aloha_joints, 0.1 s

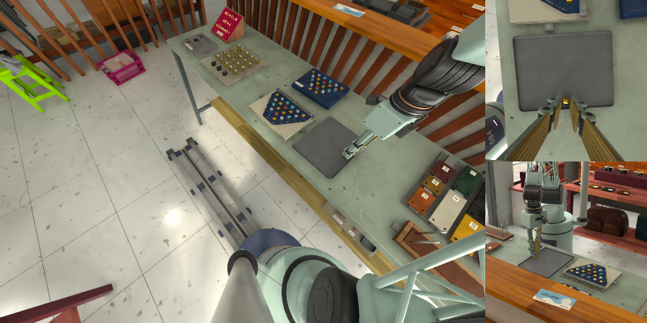R joints -5 21 136 1 23 -55, 531 48 910, 0 1 -100, 86 -50 0, 22. Torso joints 48. Camera 34 243 1457, 38 24 -89, 52 -85 0
[-0.092, 0.374, 2.369, 0.013, 0.400, -0.964, 0.12, 0.048]

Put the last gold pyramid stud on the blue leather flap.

[-0.096, 0.373, 2.368, 0.001, 0.402, -0.947, 0.12, 0.048]
